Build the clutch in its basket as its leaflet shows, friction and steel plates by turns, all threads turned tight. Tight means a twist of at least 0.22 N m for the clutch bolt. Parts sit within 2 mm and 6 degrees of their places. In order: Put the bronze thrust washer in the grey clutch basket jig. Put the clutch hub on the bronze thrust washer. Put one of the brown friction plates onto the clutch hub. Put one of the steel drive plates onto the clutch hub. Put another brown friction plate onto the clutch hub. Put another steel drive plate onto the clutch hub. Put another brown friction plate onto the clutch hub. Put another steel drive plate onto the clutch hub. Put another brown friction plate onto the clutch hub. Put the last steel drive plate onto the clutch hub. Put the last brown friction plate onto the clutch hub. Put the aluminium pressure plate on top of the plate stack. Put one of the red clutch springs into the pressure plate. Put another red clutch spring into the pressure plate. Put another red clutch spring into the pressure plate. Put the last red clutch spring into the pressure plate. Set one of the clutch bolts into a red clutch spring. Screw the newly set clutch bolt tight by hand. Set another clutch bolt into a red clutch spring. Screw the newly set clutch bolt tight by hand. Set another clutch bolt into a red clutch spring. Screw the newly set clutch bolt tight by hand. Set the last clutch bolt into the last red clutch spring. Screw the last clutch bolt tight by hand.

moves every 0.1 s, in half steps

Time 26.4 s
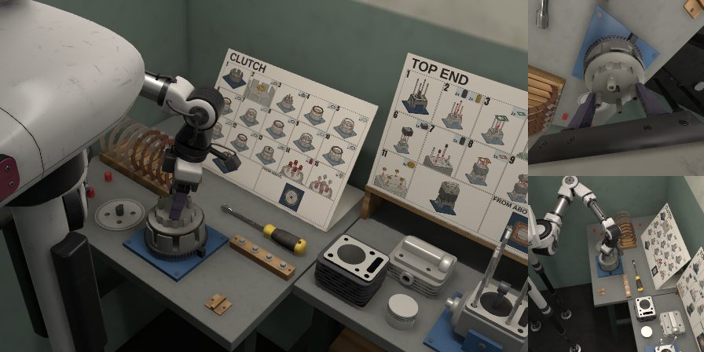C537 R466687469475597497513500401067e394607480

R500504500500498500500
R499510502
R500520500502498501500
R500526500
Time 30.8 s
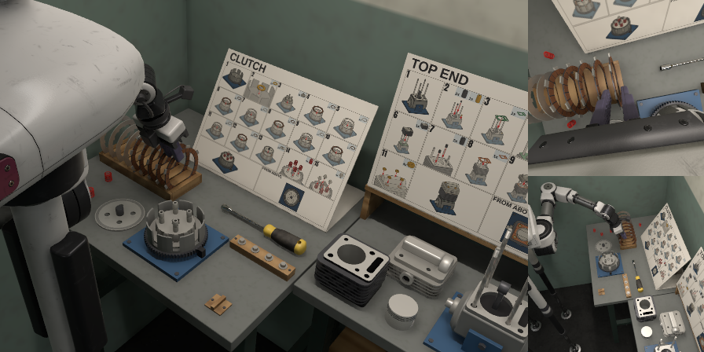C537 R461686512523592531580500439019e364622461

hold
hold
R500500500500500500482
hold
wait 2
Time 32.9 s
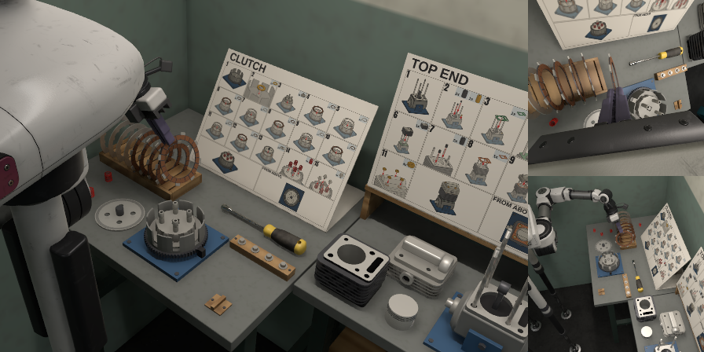C537 R458673506549587497569459440002e358631454

R492502453449514458500e492592477
R492504443449514458500e497590476
R494506437447514457500e501592471
R497508429447514457500e504594466
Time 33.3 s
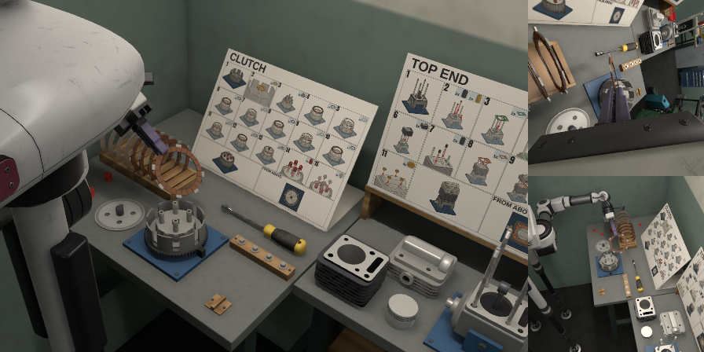C537 R457674497568566468549426454002e357650449

R500512424449514458500e508592461
R499520426454512465500e511590457
R501530434462510470500e514582456
R501540454474508479500e514564466
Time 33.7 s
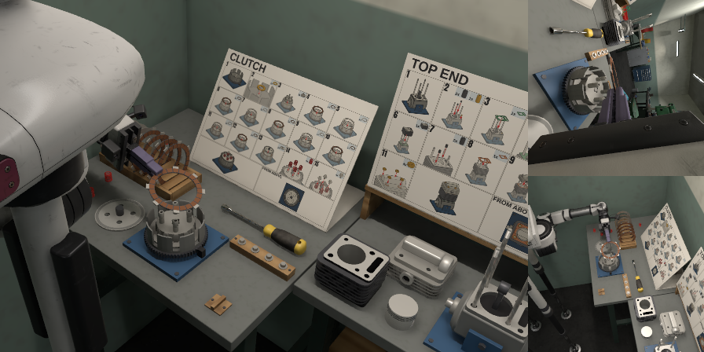C537 R457678480578526444520404483002e359668440

R501544471485506487500
R499536487493502495500
R500524497
R500512500499500502500
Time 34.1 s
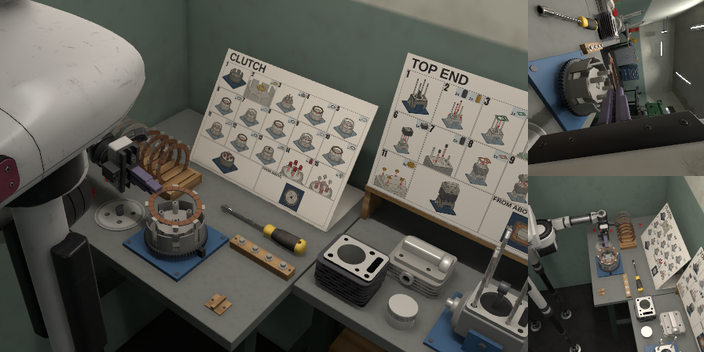C537 R457685476578517441514402489002e361675436

hold
hold
hold
R500506500
R500514500
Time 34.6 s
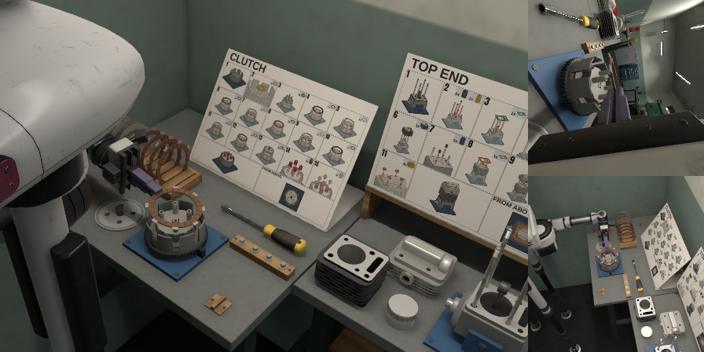C537 R457686476578517440514402490002e361675437

R500524500500498500500
R500526500
R500522500
R500516500500500500510
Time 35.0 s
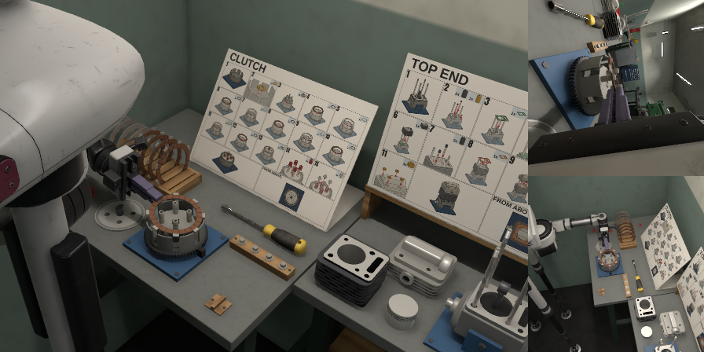C537 R457691476579517441514402490002e362677435

R500510500500500500506
hold
hold
hold
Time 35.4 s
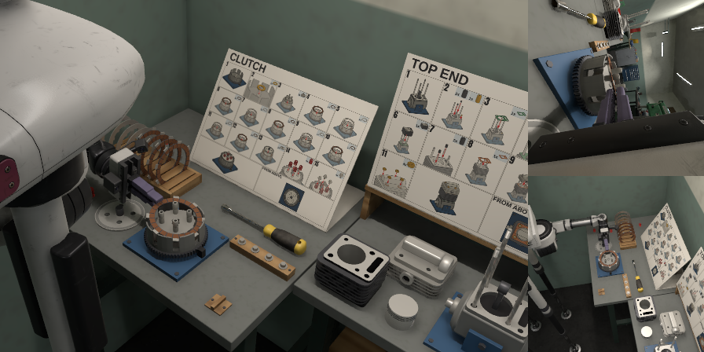C537 R457692476579517441514402490006e362678435

hold
R499498502
R489494509
R477490518e494486505
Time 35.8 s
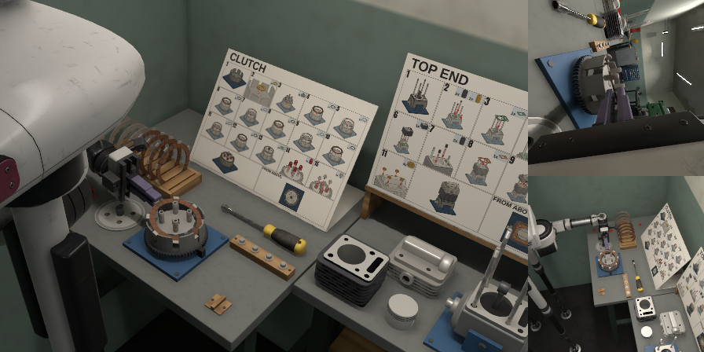C537 R456692477579517441514402490007e362677435

R472480522e491480509
R477474518e491480509
R486480510
hold
